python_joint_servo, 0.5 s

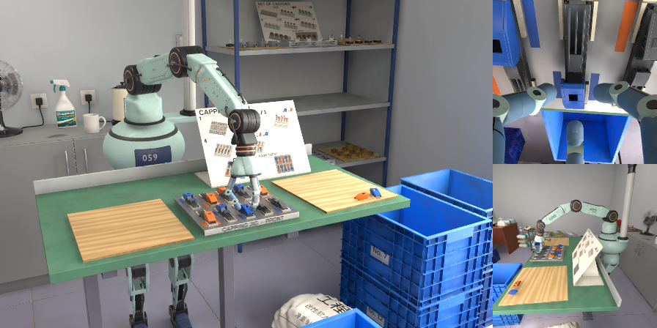R joints -12 65 53 -10 47 -44, 703 132 54, 21 -6 -97, 46 89 5, 41, tips 0 -29 147, 25 15 147, -25 14 146. Torso joints 311. Base. Camera 1967 -436 603, -87 39 -29, 41 91 -1
arm.servo_j([-0.218, 1.134, 0.916, -0.169, 0.812, -0.770])
arm.gripper.move(0.041)
arm.move_thumb(0.000, -0.029, 0.147)
arm.move_index(0.025, 0.015, 0.147)
arm.move_middle(-0.025, 0.014, 0.146)
torso.move(0.311)
base.move(0.000, 0.000, 0.000)

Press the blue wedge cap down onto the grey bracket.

arm.servo_j([-0.188, 1.194, 0.749, -0.022, 1.103, -0.861])
arm.move_index(0.025, 0.015, 0.146)
